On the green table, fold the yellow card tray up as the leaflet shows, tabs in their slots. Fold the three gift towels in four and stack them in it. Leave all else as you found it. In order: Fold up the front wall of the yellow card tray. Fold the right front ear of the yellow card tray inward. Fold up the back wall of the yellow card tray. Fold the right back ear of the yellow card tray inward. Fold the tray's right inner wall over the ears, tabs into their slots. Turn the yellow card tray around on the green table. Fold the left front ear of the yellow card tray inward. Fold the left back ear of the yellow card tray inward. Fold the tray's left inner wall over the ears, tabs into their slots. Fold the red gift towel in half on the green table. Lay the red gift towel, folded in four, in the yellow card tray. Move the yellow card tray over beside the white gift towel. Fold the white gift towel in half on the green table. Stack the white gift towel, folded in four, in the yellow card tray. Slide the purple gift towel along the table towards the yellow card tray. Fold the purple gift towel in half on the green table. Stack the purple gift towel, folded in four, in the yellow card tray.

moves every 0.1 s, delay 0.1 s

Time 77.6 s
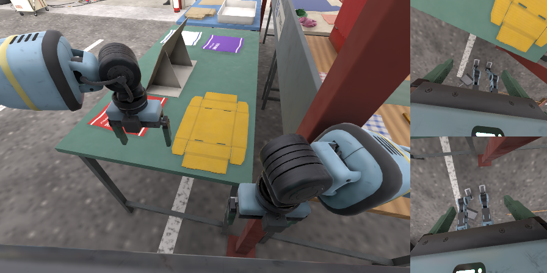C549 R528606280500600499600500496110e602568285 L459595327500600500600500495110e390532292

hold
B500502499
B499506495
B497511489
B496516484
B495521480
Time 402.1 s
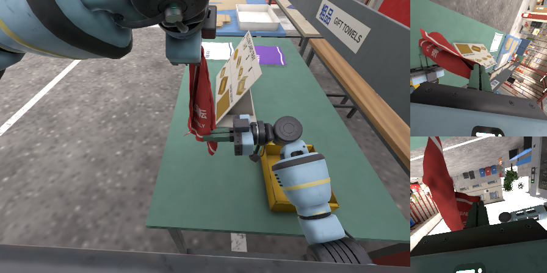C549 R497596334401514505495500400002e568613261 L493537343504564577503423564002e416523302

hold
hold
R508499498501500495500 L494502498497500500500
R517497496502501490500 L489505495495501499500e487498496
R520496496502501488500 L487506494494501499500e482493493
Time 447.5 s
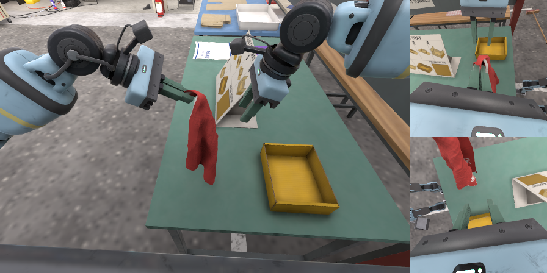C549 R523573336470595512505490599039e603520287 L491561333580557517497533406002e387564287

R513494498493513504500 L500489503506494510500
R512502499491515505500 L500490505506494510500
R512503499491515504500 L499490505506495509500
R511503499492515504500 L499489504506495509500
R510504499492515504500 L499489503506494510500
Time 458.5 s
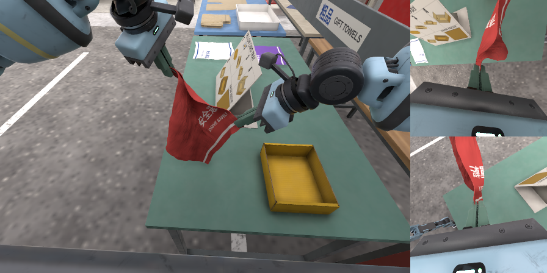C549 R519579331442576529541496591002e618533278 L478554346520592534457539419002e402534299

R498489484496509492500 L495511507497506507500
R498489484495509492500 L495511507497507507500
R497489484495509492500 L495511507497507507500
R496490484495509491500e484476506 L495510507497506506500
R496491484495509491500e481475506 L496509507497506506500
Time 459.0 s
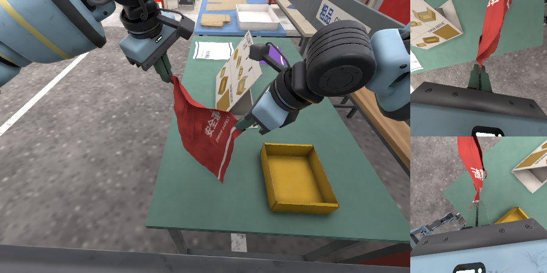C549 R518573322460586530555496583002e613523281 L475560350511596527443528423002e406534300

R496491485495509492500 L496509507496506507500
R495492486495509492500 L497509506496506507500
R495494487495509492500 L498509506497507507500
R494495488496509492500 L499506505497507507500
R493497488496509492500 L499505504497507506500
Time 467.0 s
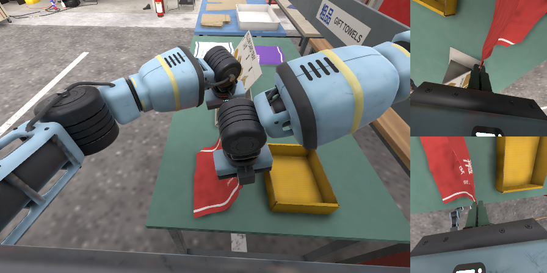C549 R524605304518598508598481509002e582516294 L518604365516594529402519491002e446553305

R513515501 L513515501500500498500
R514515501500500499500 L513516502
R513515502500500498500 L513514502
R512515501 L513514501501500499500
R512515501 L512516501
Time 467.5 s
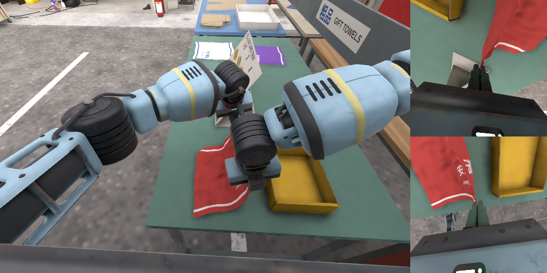C549 R531614305520597509597479510002e585520295 L525612366517594529403521491002e454557303

R511514501500500499500 L511515501500500499500
R507509501 L507508501
R503503501 L503503500500500499500
R500500500 L500500500
hold
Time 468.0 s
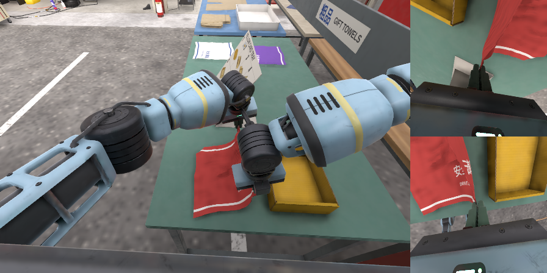C549 R535620306522597509597477510002e588524295 L530618367519594530403522490002e460559301

hold
hold
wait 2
R492502498500501499500 L492502499500501499500
R483505497501501498500 L484505498500501497500
R479507497501501497500 L480507497500501496500
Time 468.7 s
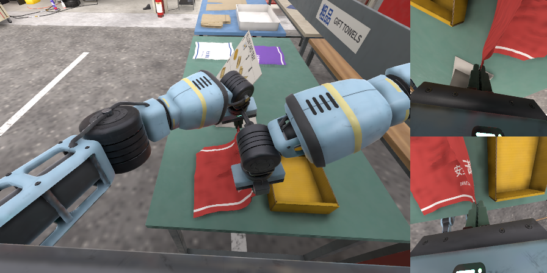C549 R534620306522597509597477509002e586524295 L528618366519594530403523491002e458560301

R480506497500501497500e474504507 L482506497500501497500
R481507496500501498500e474504506 L483507497500501497500
R482508496500501498500 L484507496500501496500
R482508496500501497500 L484508496500501496500
R481507497500501497500 L484508497500502496500
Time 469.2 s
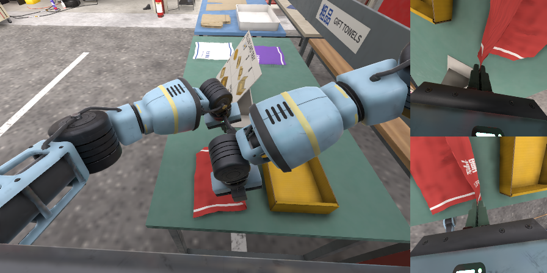C549 R523624304527596509596472507002e572527299 L519622365526592530405529492002e442564303

R481508497500502497500 L484508497500502495500
R482509497501501497500 L484508497500501495500
R482509497501501498500 L485510497500501495500
R483510497500501498500 L485510497500501495500
R483510497500501497500 L485511497500501496500
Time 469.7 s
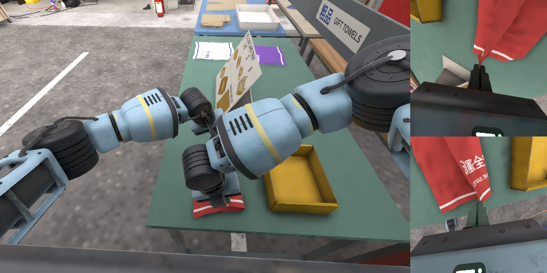C549 R513629302532594509594467505002e559533301 L510627363535589529408538495002e429569301

R483511497500501497500 L486511497501501496500
R484512497500501498500 L487512496501502496500
R485513497500502498500 L486513497500502496500
R485513497 L487513497500501496500
R484514497500501499500e488523498 L487514497500501496500
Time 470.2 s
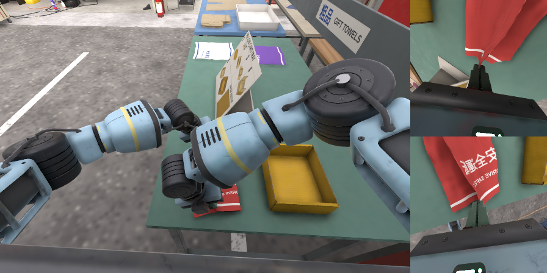C549 R504635300537593508593463503002e547540300 L502633361542586529411545498002e419575298

R485515497500501499500e491530497 L488515497500501496500e488506494
R487514498501501499500e492528496 L489515498500501497500e490505494
R492508499e495515497 L494508499500501498500
hold
hold
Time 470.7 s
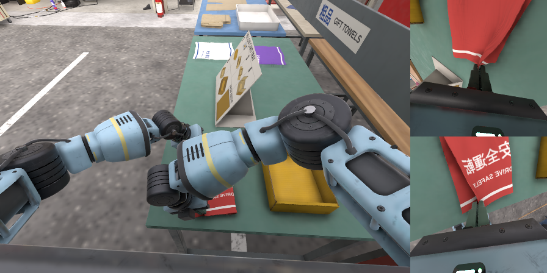C549 R497642298539592508592461501002e542553298 L496640360548583528413550499002e413578294

L500499500
hold
hold
R496500500499500500500 L500500502
R492500500499500500520 L501500503500500500520
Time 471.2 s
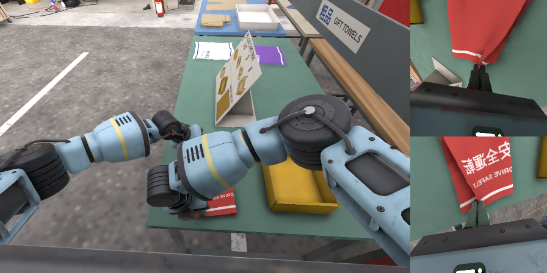C549 R497642299539592508592461501002e542552298 L496640360548583528413550499002e413578295

R494500500
hold
hold
R497499500 L497500500
R484497501e491510496 L485497500
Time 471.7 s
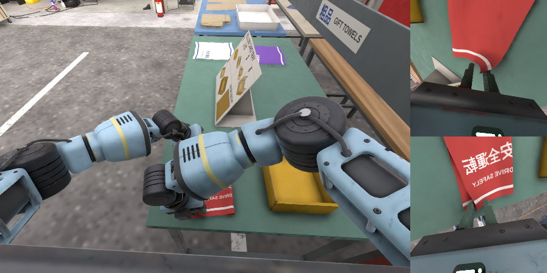C549 R495642299539592507592461501022e541553298 L496640361548583528413550499022e414578295

R472494501500500500509e482513493 L473493501500499500509
R474487501499499500500e483504494 L471487501499498500500
R482481501499497502505e492493499 L477483500497498500508
R495481502499495504500 L485484497494496501500
R505484502498493506504 L490488494491493502503
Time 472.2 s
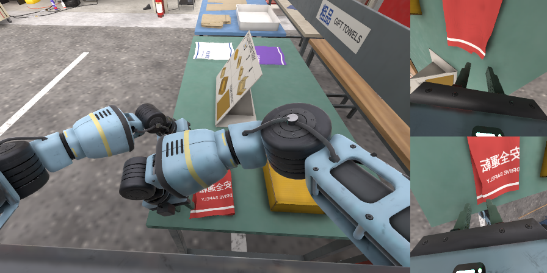C549 R484635299537593507593463504035e535555296 L484634361547584527413550495036e404575293

R511485503497493506500 L493489493490492502500
R513487502497493506503 L494491491490493502504
R515488502497492506500 L495492490490493502500
R516489502497492506504 L496492490491492502503
R516491502497492506500 L496494490491492502500
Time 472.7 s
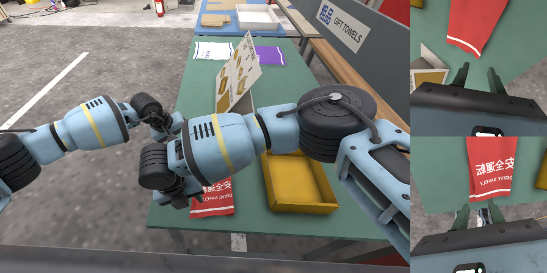C549 R491628300525597507595474520046e548549300 L480628356540590517414543474046e402571294

R515493503498492506503 L496494491491492502503
R514494503499491506500 L496493492492492503500
R514494503499490506500e527492500 L497494492493491504503
R515494503499490506500e528491499 L497494492494491504500
R516494504499490506505 L497494492494491504503
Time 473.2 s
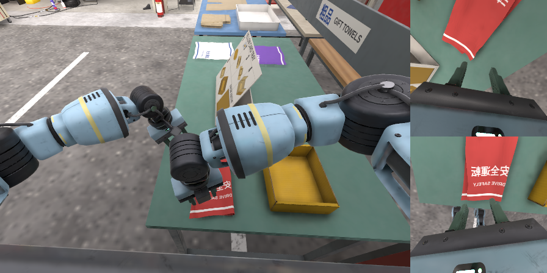C549 R499624302512599507592486537049e564545301 L478625351533594510418533454052e402568295

R516495504499490506500 L497495492494491504500
R516495504500490507503 L498495493494491504503
R517496504500490507500 L498495493493491504500
R517497505499490506503 L499495493493491503500
R518498505499489506500 L499495493494491503500
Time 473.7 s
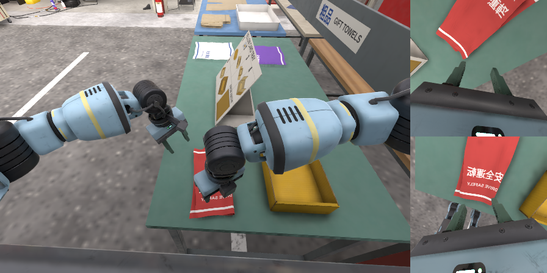C549 R508621304498600507584498554060e581543299 L477622347525597503425521437058e403565296

R517499505500490506500 L499496494495491504500
R511499503500494504500 L499498496496495503500
L500499498498498501503
L499500500500500500500
hold
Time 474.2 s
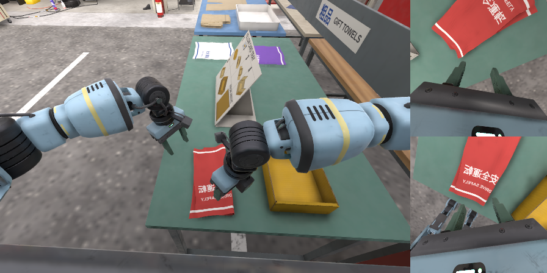C549 R514621306490599505577504564060e592544295 L477621345520598499432513428061e404564297

hold
hold
R504501506501495500503 L503501497499495500500
R508502511501489500504 L505501494497490501503
R510503512501486500500 L507502492496489501500
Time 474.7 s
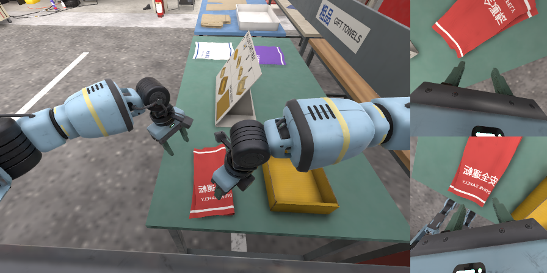C549 R515621307490599506574504567064e593544295 L477621344520598499435513425064e405564297

R510504512502486500500 L508503492497489501500
R509505512502487500500e506498497 L507504492497488501500
R507506513501487501504e504499498 L506504492497488502504
R506506513501487501500 L507505493497489502500
R505506512502487500500 L508506492496489501500
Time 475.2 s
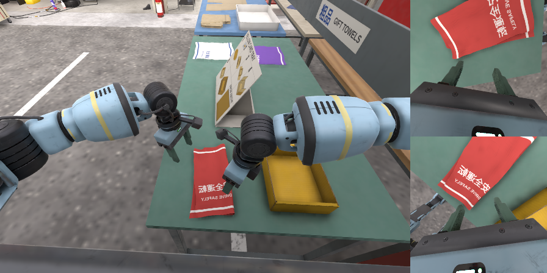C549 R519624314487599505554503584068e596543294 L481623340518598497453506412068e407565298

R503506512502486500500 L508505492497489501500
R501507512502486501503 L508506492497489501504
R500507512501487501500 L508507492497488500500
R500507513501487501500 L508506492498488499500
R498507515501487501500 L509507490499488499500
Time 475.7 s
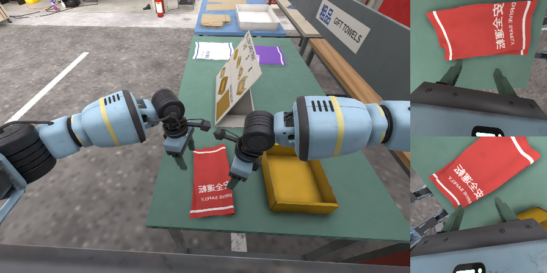C549 R521627321485599504530501595071e597546293 L485626335518598495474500404072e409568298

R497508516501487501503 L510508489500488498503
R497509515500487501500 L510509489500488497500
R498511514500486501500 L510511491499488497500
R497513511500486501500 L510513493500488498500
R497516508500488501500e491509503 L510516494500489498500e503508498
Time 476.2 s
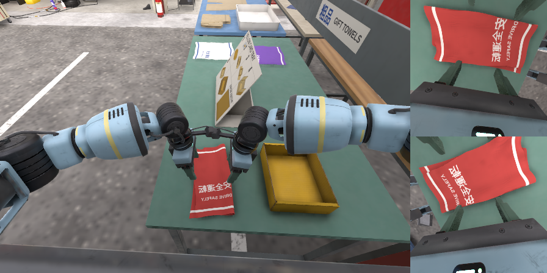C549 R519633329483598500505500600074e593550295 L491631330523597499497500400075e409573296

R495523504501492501500e489512503 L509524497500493498500
R493530501501496501503e488517502 L508529500500497499500
R496521500500499500500 L505521500
hold
R500499500500500500497
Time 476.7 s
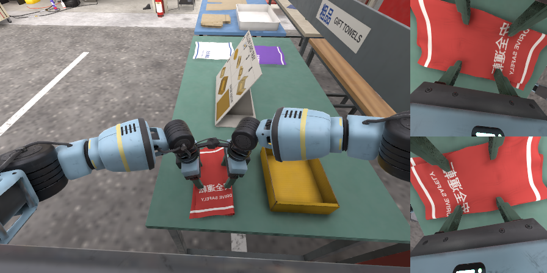C549 R517643330482598499494500600077e587557295 L495642329524597501506500400075e412578294

hold
hold
hold
R500501500
R500502500 L500502500
R500503500500500500503 L501503500
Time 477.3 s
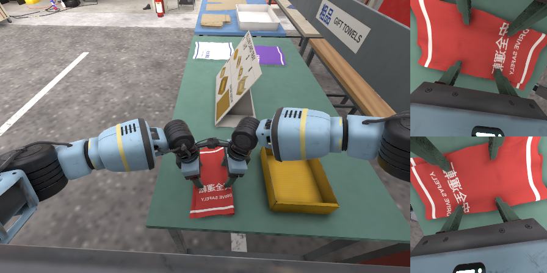C549 R517644330481598498494500600074e587557296 L495642329525597501506500400075e412578294

R500503500 L501503500
R499503500 L501503500
R499503500500500500497 L501503500
R499503500 L501503500
R499503500 L500503500
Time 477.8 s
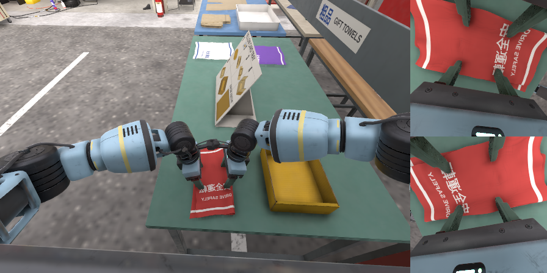C549 R517645330481598498494500600074e587558296 L495644329525597501506500400075e413579294

R499503500 L500504500
R500503500 L501504500
R500503500 L501504500
R500503500500501500503
R500503500500501500494 L500504500500500500493
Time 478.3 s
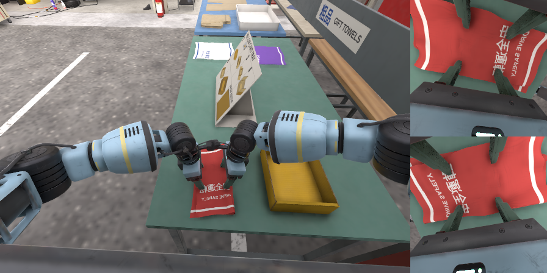C549 R516646331481598499494500600074e586559296 L496645329525597501506500400075e414580294

R501503500500500500490 L500503500
R501503500500500500490
R501503500500500500503
R501503500500500500503 L499503500500499500494
hold
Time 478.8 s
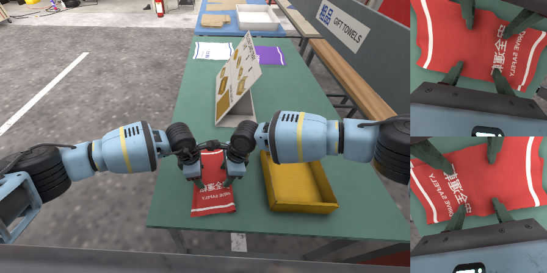C549 R516646331481598499495500600068e586559296 L496645329525597502506500400062e414580294

hold
R500502501
R500502501500500500490 L499504500500500501492
R500503500500500500490
R500503500500499500503 L499503500500500500503
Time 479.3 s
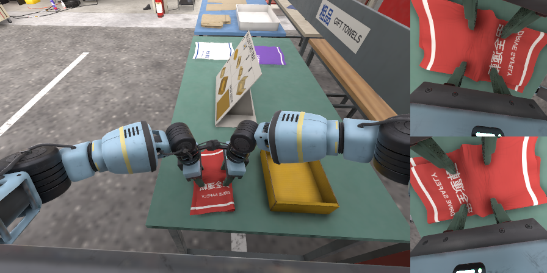C549 R516646331481598499495500600053e586559296 L496645329525597502506500400054e414580294

hold
R500503500500500500494 L499503500499500500490
R500503500500500500490 L500504500499500501490
L500504500500500501496
R501503500500500500504 L499503500500500500504
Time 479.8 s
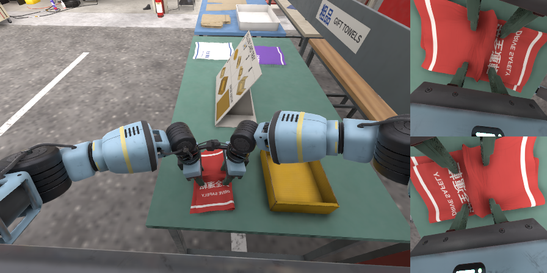C549 R516646331481598499494500600046e586559296 L496645329525597501506500400049e414580294

R501503500500500500496 L499503500500500500493
L499504500500500500490
L499504500500500501496
L499504500499500501503
R500503500500500500492 L499504500499500500492
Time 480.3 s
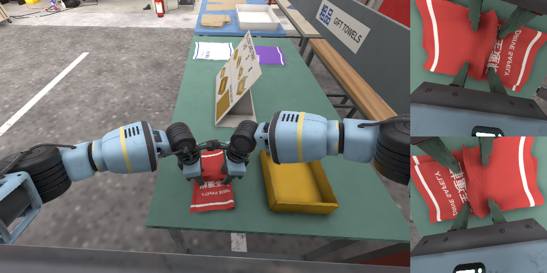C549 R516646331481598499494500600043e586559296 L496645329524597502506500400044e414580294

L499503500500500500490
L499504500
L499504500500500500504
R500503500500500500494 L499504500500500500496
hold
